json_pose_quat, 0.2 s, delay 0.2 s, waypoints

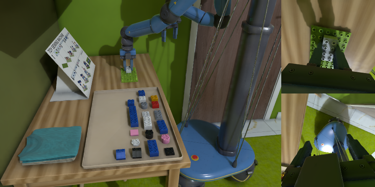R 323 -266 158, 0 0 -100, -63 -78 0, 94. L 548 -30 25, 1 0 -100, -95 -31 -1, 30. Base. Camera 194 1153 574, 20 -84 -51, -98 -22 -2
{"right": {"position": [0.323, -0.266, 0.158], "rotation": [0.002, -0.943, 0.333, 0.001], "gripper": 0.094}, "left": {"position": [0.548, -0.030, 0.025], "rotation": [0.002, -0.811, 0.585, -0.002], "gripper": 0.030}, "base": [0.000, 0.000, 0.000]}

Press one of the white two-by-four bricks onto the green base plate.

{"right": {"position": [0.326, -0.266, 0.158], "rotation": [0.001, -0.944, 0.331, 0.003]}, "left": {"position": [0.547, -0.030, 0.024], "rotation": [0.002, -0.813, 0.582, -0.001], "gripper": 0.041}, "base": [0.001, 0.000, 0.000]}
